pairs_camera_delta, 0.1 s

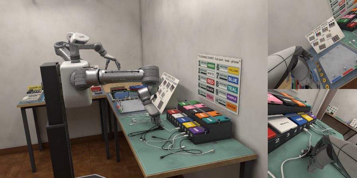R 157 246 1526, 17 94 31, 37 23 -90, 4, tips 17 36 122, 19 65 124, 7 47 80, -11 44 71. L -195 -178 2008, 5 97 24, -97 11 -22, 104, tips 9 10 133, 25 -112 135, 6 -113 135, -11 -113 131. Base. Camera 633, -5 -97 -24

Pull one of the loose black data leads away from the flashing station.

R: position x=+0 y=+0 z=+0 grip=-3 thumb thumb_x=+0 thumb_y=+3 thumb_z=+0 index index_x=+0 index_y=-4 index_z=+0 middle middle_x=+0 middle_y=+0 middle_z=+0 ring ring_x=+0 ring_y=+0 ring_z=+0 | L: position x=+0 y=+0 z=+0 rotation rx=+0.1 ry=+0.0 rz=+0.0 | base forward=+0 left=+0 turn_left=+0.0
